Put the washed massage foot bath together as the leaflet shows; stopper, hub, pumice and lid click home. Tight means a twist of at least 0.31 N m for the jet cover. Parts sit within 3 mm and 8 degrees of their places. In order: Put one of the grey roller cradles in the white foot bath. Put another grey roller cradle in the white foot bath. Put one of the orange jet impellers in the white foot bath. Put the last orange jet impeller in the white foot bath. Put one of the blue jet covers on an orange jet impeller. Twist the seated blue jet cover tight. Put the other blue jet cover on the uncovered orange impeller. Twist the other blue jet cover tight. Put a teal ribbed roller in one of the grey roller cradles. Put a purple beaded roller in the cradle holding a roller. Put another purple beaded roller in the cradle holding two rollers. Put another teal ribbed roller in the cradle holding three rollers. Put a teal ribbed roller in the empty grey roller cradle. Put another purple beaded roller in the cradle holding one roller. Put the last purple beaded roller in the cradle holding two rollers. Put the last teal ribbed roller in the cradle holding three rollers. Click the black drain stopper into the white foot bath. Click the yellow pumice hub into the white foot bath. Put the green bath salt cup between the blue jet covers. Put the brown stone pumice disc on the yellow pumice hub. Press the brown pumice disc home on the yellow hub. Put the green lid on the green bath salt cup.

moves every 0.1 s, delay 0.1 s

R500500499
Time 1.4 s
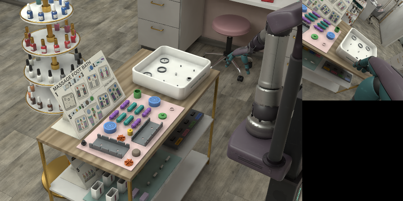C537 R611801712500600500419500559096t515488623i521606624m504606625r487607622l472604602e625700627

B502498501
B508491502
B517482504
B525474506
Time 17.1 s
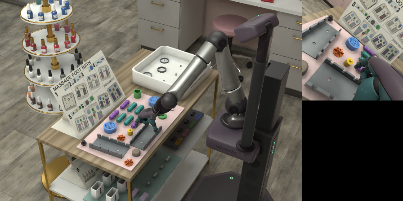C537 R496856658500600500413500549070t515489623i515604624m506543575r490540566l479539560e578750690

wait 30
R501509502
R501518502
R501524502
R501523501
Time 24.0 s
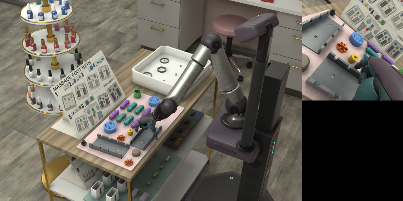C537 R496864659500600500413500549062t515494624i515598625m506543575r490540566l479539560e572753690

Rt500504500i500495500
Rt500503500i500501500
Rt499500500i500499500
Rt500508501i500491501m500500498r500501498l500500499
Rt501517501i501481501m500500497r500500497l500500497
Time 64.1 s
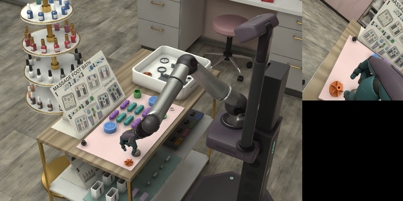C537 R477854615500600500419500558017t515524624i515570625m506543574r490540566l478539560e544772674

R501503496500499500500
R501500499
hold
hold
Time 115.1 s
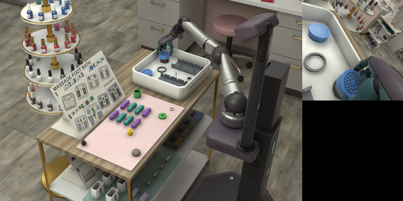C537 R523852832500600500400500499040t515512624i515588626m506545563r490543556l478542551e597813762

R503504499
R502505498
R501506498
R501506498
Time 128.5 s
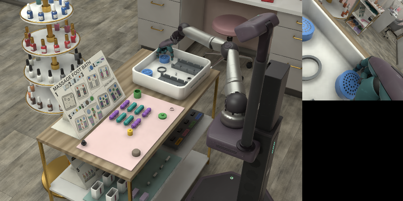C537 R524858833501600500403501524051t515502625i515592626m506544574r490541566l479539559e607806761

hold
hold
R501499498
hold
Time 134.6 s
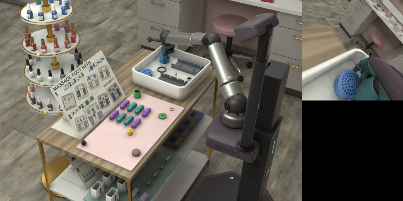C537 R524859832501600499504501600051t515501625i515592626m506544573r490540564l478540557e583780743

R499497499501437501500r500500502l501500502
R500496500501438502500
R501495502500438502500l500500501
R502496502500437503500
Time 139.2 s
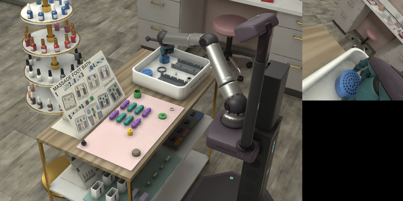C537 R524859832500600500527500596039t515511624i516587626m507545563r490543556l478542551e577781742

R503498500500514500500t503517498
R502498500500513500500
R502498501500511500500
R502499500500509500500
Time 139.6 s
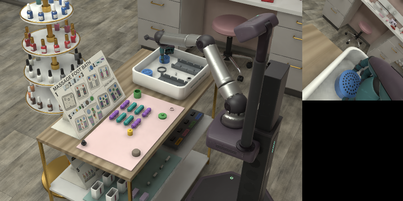C537 R524859832500600500539500592039t514511624i517586626m507545563r490543556l478542551e573784742

R502498500500507500500t505518498
R502498500499506500500
R502498500499505500500
R502499500499505500500t507518498i498487499
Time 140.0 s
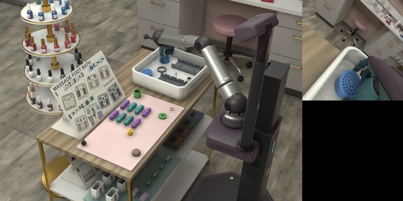C537 R524859832500600501548500588040t513511624i517586626m507545563r490543556l478542551e571786742

R502499500500506500500
R502499500500506500500
R502498500500506500500
R502498500499506500500
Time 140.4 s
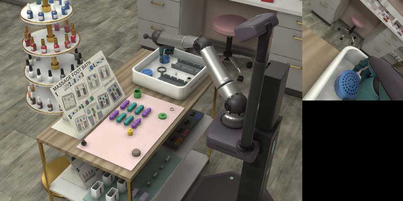C537 R524859832500600501552499585040t513510624i516586626m507545563r490543556l478542551e570787742

R502498500499506500500t508519498i498488499
R502498500499506501500
R502499500500505501500
R502499500500506500500
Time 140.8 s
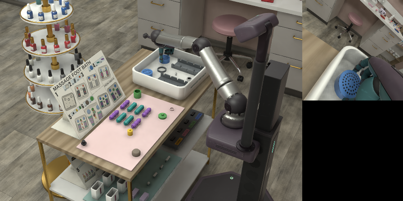C537 R524859832500600500556500583040t513510624i516586626m507545563r490543556l478542551e569789742

R502498500500506500500t509519498
R502498500500506500500
R502498500499506500500
R502498500499506500500
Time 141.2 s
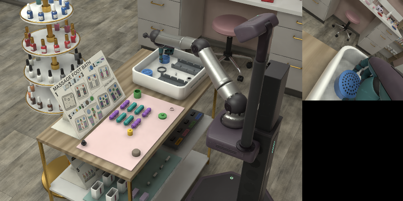C537 R524859832500600500560499580040t513510624i516586626m507545563r490543556l478542551e567790742

R501499501500505501500
R500499501500505501500
R500499501500505501500
R500499501500506501500t510519498i500490500
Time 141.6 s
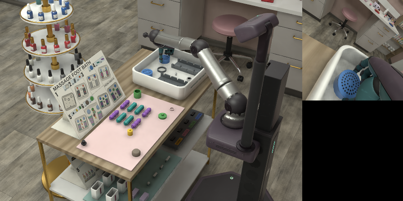C537 R524859832501600500564499577040t514510624i514585625m507545563r490543556l478542551e566791743

R501499501500506501500
R501498501500506501500
R500499501499509501500
R500499501499510500500
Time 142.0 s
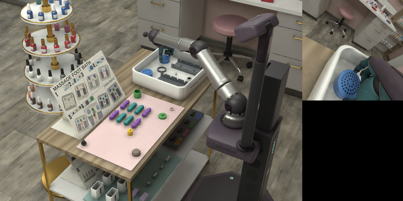C537 R524859832500600501568499573039t513510624i514585625m507545563r490543556l478542551e565793743

hold
R500499502500505501500
R500498502500503501500
R501499500500500500500
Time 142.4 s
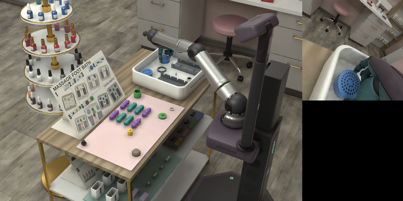C537 R524859832501600500573499568039t511511624i514585626m507545563r490543556l478542551e563797744

hold
hold
hold
hold
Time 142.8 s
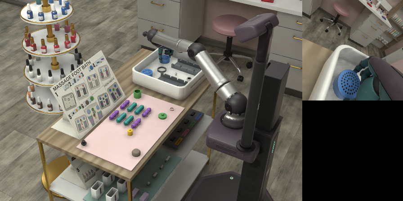C537 R524859831501600500573499568039t511511624i514585626m507545563r490543556l478542551e563796743

Rt509513499i499493500
R500498500t503504500i500498500
R500497500t500499500i500501500
R500496500t500497500i500504500
R500490500t501494500i500506500m500500501r500500501
R501484499t503492500i500506500m500499505r500497503l500500503
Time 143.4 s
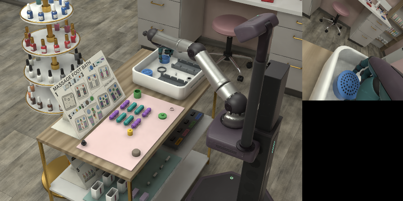C537 R524858832501600500573499568044t510507624i514588626m507545563r490543556l478542551e563796743

R501475499t504494500i501503500m500498507r500498506l500499504
R500468499t503498500m500499507r500499504l501497504
R500469499m500500506r500500503l501498504
R500474498r500500502l501499504
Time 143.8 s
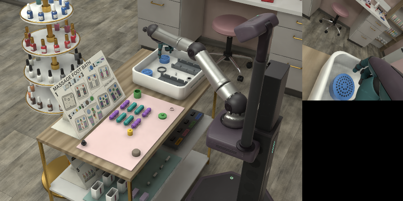C537 R524850832501600500573499568051t514501624i515592626m507543571r490540561l478539556e563796743

R501484498m500500503r500500502
Rr500500502
Rr500500502l500500501
Rr500500502
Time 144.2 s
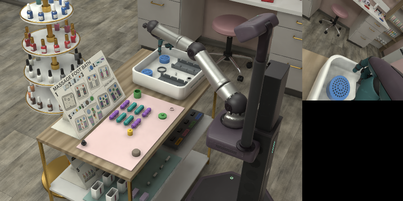C537 R524845832501600500573499568051t515502624i515592626m506543574r490540564l479539559e562795742

Rr500500502
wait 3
R501499500
hold
R502499500
hold
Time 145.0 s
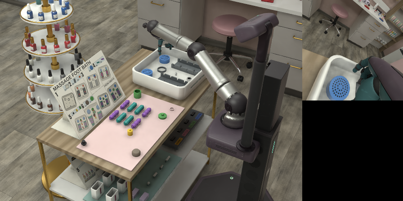C537 R524845832501600500573499568051t515502624i515592626m506543574r490540566l479539560e562796742

hold
hold
R497497488500495500500t500507500i500495500
R493495475500490500500t500513500i500489500
R489494459500483500500t500513500i500489500
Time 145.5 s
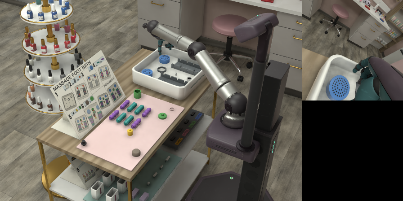C537 R524845831501600500572499570045t515505624i515589626m506543574r490540566l479539560e563794742

R487495448500479500500t500512500i500489500
R486497441500476500500t500505500i500493500e526445467
R485497439500475500500t501503500m500500499r500500499
R485498439499474500500i500495500m499500500r500501500
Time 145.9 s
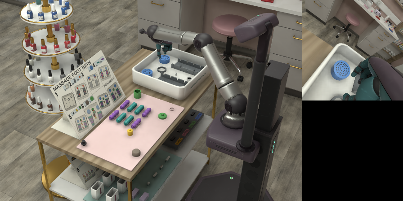C537 R519844815501600500554499584026t515518624i515576626m507543574r490540566l479539560e569776733

R485498439499474500500t500503500r500500501
R484499439499474500500t500504500r500500501
R485499439499474501500t500505500i501493499m500500499r500500499
R484499439499474501500t500502500i500499499m501501500r500500499
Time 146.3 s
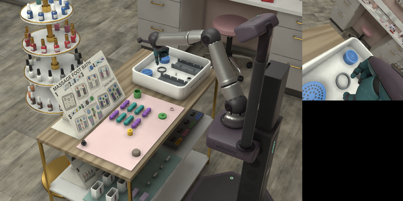C537 R513843796501600500528499596021t515521624i515572626m506543574r490540567l479539560e576764722

R485499439500474500500e519479476
R485499439500474500500i499502500
R485499440500474500500
R485500440499475500500
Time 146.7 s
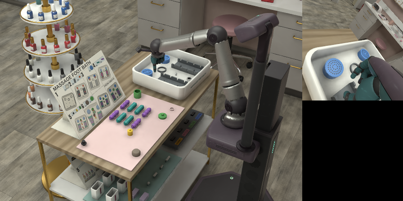C537 R507843777501600501499499600020t515523624i515571625m507544574r490540566l479539559e582756713

R484500440499475500500
R484501440499474500500
R485501440499474500500
R485502440499474500500
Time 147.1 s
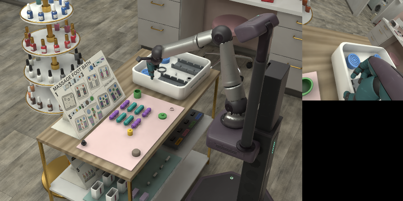C537 R501844758501600500471500596020t515523624i515571625m507544574r490540566l479539559e586752706

R485503440499474500500e509495489
R485504440499474501500e507496492
R485505441500474501500e505498494
R485507441500474501500
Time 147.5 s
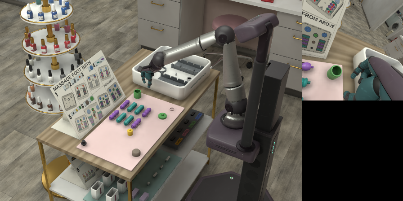C537 R496845739501600500445500584020t515523624i515571625m507544574r490540566l479539559e588750702

R485510441499474500500
R485514443499474500500
R487519447499476500500
R490523458500479500500
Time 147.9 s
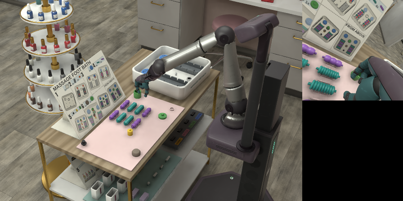C537 R490848721501600500424501565020t515523624i515571625m507544574r490540566l479539559e588750701

R494524470499484500500
R497517484500490500500
R500510493
R501503498500498501500
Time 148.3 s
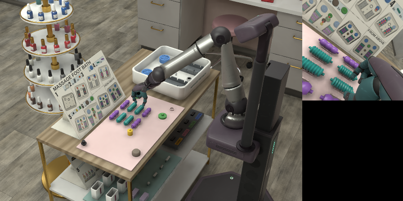C537 R487855711501600500414501551020t515523624i515571625m507544574r490540566l479539559e584751702

hold
hold
hold
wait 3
R501499501
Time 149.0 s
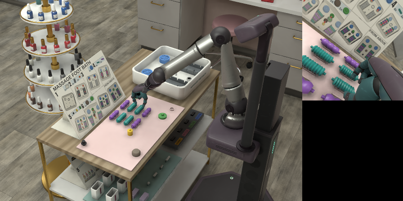C537 R487856711501600500413500550020t515523624i515571625m507544574r490540566l479539559e584752702

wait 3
R500510501
R500520501
R500527500499501500500e482508506
R501526500
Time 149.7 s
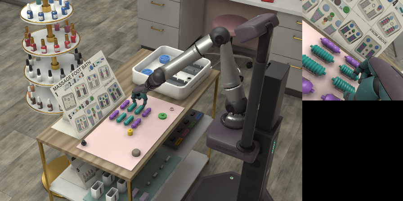C537 R487858711501600500413500550020t515523624i515571625m507544574r490540566l479539559e582752702

R501518500
hold
hold
Rt500499500
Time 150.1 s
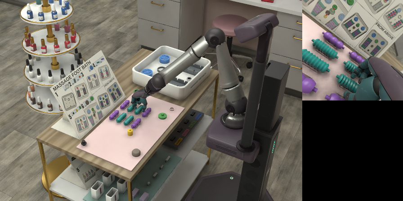C537 R487865711501600499414501551019t515523624i515571625m507544574r490540566l479539559e578754704

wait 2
Rt500504500i500496500
hold
Ri500496500
Rt499503500i500496500
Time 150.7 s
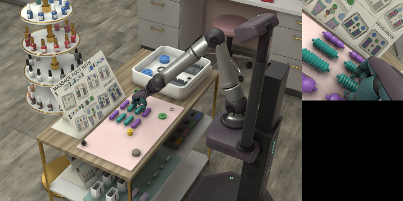C537 R487865711501600499414501551015t515526624i515568625m507544574r490540566l479539559e578754704

Rt499503500i500496500
Rt500503500i500501500
Rt501500500i500498500
Rt501504499i501493499m500500499l500500499
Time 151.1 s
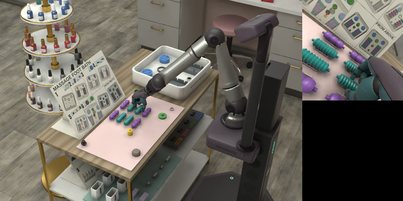C537 R487865711501600499414501551012t515528624i515567626m507544574r490540566l479539559e578754704

Rt501508498i502489497m500500497r500500497l501500497
Rt501510497i502488496
R502492500t500510497i501489497m500500497r500500497l501501497
R502479501t500511497m500500497r500500497l501500498
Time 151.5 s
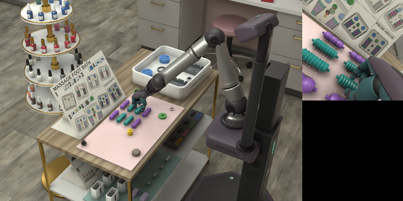C537 R487865711501600499414501551010t515529624i516565625m507544572r490540563l479539557e578754704

R507464506m500500497l500500498
R517452514m500500497r500500497l500500498
R529451524500501500500
R540456534t501511497m500500497r500501497l500501498
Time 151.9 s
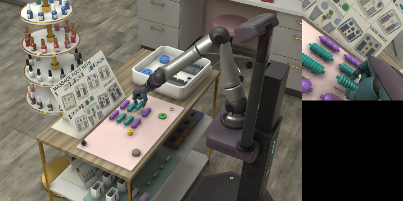C537 R488856713500600500414501551010t515529624i515565625m507544568r490540560l479540554e585751702

R547466540500501500500
R550475543500501500500m500500497l500501498
R552482545r499501499
R553487545
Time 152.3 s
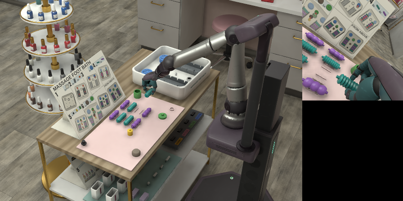C537 R502844724500600500415500552010t515529624i515565625m507544565r490541558l479541552e601747696

R554490546500501500500i502489497m499501499r500501499l500501499e521495468
R555494547e512496468
R556496549501502500500e506498473
R556499549r500501499e503499483
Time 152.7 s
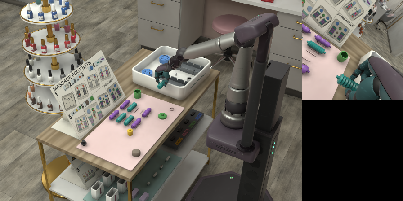C537 R519841738500600499415501553011t515529624i515565625m506545563r490542556l478542551e609745686

R555504548
R552515545500501500500
R545525538
R532532526
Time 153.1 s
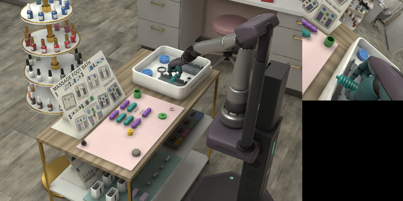C537 R537842753500600500416500554011t515529624i515565625m506545563r490543556l478542551e611745683

R518530514
R508520505
R503510501
hold
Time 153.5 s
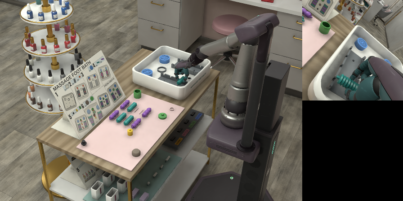C537 R545851759500600499416500554011t515529624i515565625m506545563r490543556l478542551e616746694

hold
hold
hold
R500500500501501500500
R500501500501502499500
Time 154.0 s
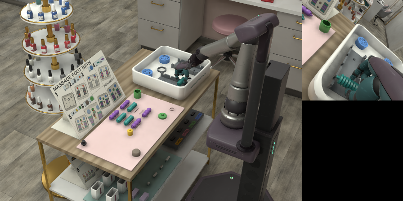C537 R545852759500600500416500555011t515529624i515565625m506545563r490543556l478542551e616746695

R499503500501503499500
R500505500
R500507499
R501508499
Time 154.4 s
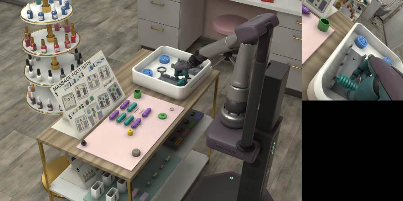C537 R545853759501600501418501557011t515529624i515565625m506545563r490543556l478542551e615746694

R501508499t502511497
R500507500
R500507500
R500507500
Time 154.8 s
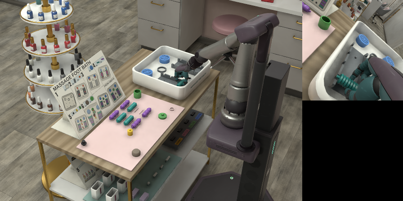C537 R545856759501600501418501557011t516529624i515565625m506545563r490543556l478542551e615747697

R501507500
R501507499
hold
R500503500
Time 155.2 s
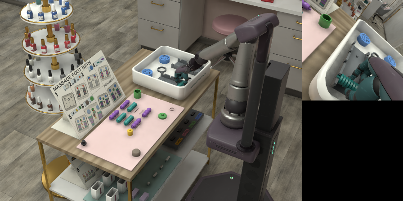C537 R545858759501600501418501557011t516529624i515565625m506545563r490543556l478542551e615747699

R500501500
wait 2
Rt501506499i501494499
R501499500t500501500i500499500
Rt500498500i500502500
R501496499t500496500i500504500
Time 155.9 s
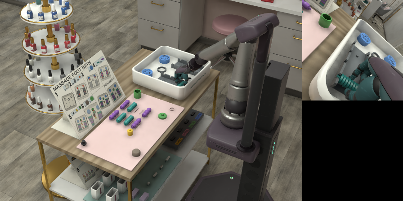C537 R545858759501600501418501557012t516528624i516565625m506545563r490543556l478542551e615747699

R500487499t500496500i500504500
R498477497m500500501r500500501l500500501
R491466489500499500500t500498500i500502500m500499505r500500503l500498504
R481462477t500498500m500500506r500499504l501497504
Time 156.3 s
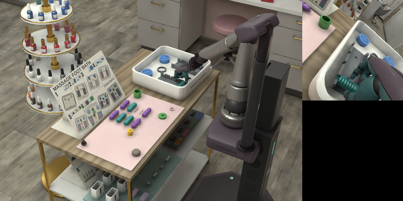C537 R545855759501600501418501557018t515524624i515570626m506545563r490543556l478542551e615747696

R471466464500498500500m500500506r500498506l500499504
R463475455500498500500m500499505r500499504l500500502
R459484451m500499504r499501503l500500502
R457490449499498501500m500499503r500500502
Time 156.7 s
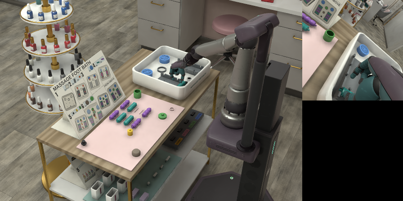C537 R537845750501600501417501556020t515523624i516571626m506544571r490541562l478540556e610744682

R457495448499498501500m500500502r500500502l501500502
R456497448499498501500
R456500448500498501500r500500502l500500502
R455502448500498501500m500500501r500499501
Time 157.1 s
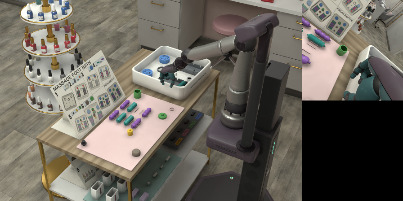C537 R522842734501600500416501554019t515523624i516571626m506543573r490541564l479540558e608744678

R456507447500498501500i499500500r500499501
R456511449499498501500l501500501
R459519452
R463526457500498501500e459510534
